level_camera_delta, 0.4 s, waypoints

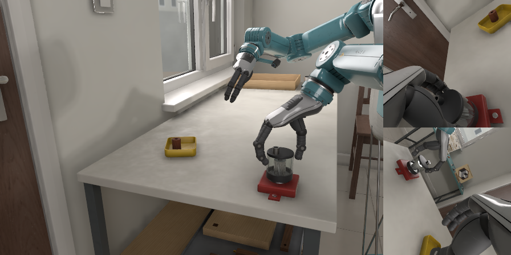R 113 200 906, -42 90 -9, -26 -21 -94, 44, tips 15 17 124, 21 76 125, 4 77 125. L 184 273 632, 0 100 1, 99 0 13, 62, tips 15 -8 124, 21 -85 125, 5 -86 125. Base. Camera 350, -1 30 95, 100 4 0

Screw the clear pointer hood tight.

R500500500500500500501t500500500i500500500m500500500 L499501500500504499487t500492500i500503500m500509500 B500500500
